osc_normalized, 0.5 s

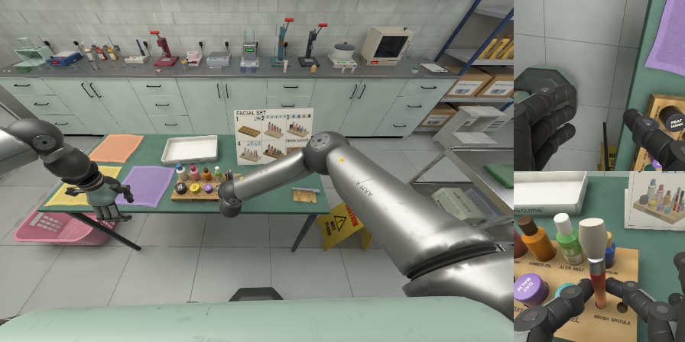R 601 120 99, 81 16 -56, 20 -98 1, 8, tips 0 -13 144, 23 80 145, 0 12 146, -23 80 145. L 427 452 203, 0 -1 -100, 100 1 0, 48, tips 0 34 145, 23 -32 146, 0 -32 147, -23 -32 147. Base. Camera 132 1 744, 64 -2 -77, -2 -100 0

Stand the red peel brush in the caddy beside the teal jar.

[-0.001, -0.001, -0.038, 0.000, 0.000, 0.000, 1.00, 0.000, 0.000, 0.000, 0.000, 0.000, 0.000, 0.000, 0.000, 0.000, 0.000, 0.000, 0.000, 0.000, 0.000, 0.000, 0.000, 0.000, 0.000, 0.24, 0.000, 0.000, 0.000, 0.000, 0.000, 0.000, 0.000, 0.000, 0.000, 0.000, 0.000, 0.000, 0.000, 0.000, 0.000]
